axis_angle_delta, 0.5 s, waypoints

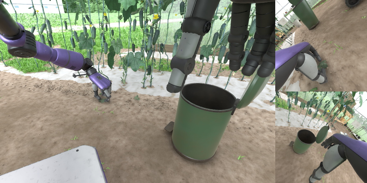R 584 -37 581, 0 0 -100, 100 0 0, 168, tips 26 -19 216, 37 182 218, 7 183 219, -22 184 213, -49 181 180. L 532 834 5, 0 -1 -100, -55 83 -1, 26, tips 28 -45 197, 29 -117 199, 11 -76 123, -18 -71 110, -37 -69 100. Camera 318 -197 688, 41 76 -51, 88 -48 0

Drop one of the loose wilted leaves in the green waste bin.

right position: 0.0 0.0 0.0; thumb: 0.0 0.0 0.0; index: 0.0 0.0 0.0; middle: 0.0 0.0 0.0; ring: 0.0 0.0 0.0; little: 0.0 0.0 0.0
left position: 0.0 0.1 0.0; rotation: 0.84 -0.37 0.41 0.1; gripper: 3.7; thumb: -0.5 0.7 0.4; index: -0.3 -0.9 0.8; middle: 0.0 0.0 0.6; ring: 0.0 0.1 0.6; little: 0.0 0.1 0.4
